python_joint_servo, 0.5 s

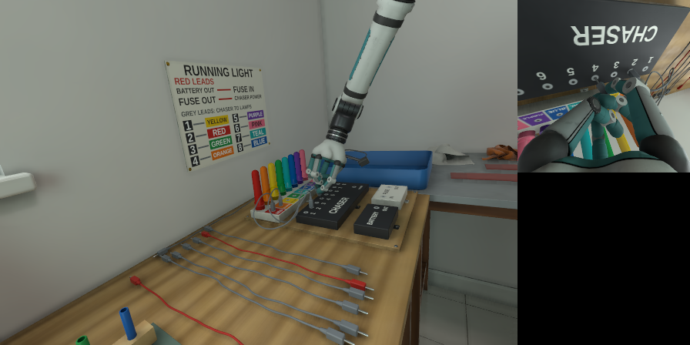R joints 29 43 101 45 40 -102, 606 -177 67, 29 35 -89, 73 52 44, 18, tips 0 29 99, 15 -3 145, 6 -9 116, -6 -10 116, -7 0 140. Torso joints 659. Base. Camera 308 489 319, 59 -77 -24, -80 -58 -13
arm.servo_j([0.512, 0.758, 1.755, 0.780, 0.692, -1.788])
arm.gripper.move(0.018)
arm.move_thumb(0.000, 0.029, 0.099)
arm.move_index(0.015, -0.003, 0.145)
arm.move_middle(0.006, -0.009, 0.116)
arm.move_ring(-0.006, -0.010, 0.116)
arm.move_little(-0.007, 0.000, 0.140)
torso.move(0.659)
base.move(0.000, 0.000, 0.000)

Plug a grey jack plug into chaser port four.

arm.servo_j([0.567, 0.777, 1.766, 0.897, 0.739, -1.939])
arm.gripper.move(0.019)
arm.move_thumb(0.000, 0.028, 0.100)
arm.move_index(0.004, -0.001, 0.139)
arm.move_middle(-0.005, -0.011, 0.106)
arm.move_ring(0.006, -0.011, 0.105)
arm.move_little(0.003, -0.001, 0.134)
